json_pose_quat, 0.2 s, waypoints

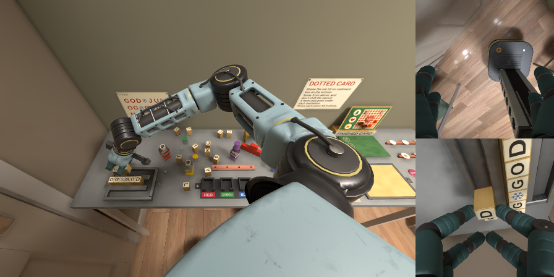R 554 -47 78, 40 26 -88, -52 86 2, 20, tips 19 -17 131, 19 19 131, -19 9 128, -19 -8 128. L 282 260 297, 0 0 -100, 0 -100 0, 112, tips 19 66 131, 19 -66 131, -19 -66 131, -19 66 131. Base. Head -46 50. Camera 108 -53 596, 45 -46 -77, -71 -70 0
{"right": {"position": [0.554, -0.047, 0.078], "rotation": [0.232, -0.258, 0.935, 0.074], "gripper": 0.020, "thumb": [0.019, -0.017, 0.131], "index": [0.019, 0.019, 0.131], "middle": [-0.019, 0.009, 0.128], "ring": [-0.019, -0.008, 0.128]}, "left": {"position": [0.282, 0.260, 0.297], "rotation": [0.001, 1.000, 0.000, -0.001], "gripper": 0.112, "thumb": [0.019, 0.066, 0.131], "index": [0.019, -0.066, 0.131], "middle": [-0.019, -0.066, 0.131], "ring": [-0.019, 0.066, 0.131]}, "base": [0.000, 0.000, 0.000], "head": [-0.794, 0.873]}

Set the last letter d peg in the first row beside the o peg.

{"right": {"position": [0.556, -0.047, 0.077], "rotation": [0.235, -0.258, 0.934, 0.074], "gripper": 0.005, "thumb": [0.019, -0.012, 0.130], "index": [0.019, 0.007, 0.127], "middle": [-0.019, 0.008, 0.128], "ring": [-0.019, -0.008, 0.127]}, "left": {"position": [0.282, 0.259, 0.297]}}
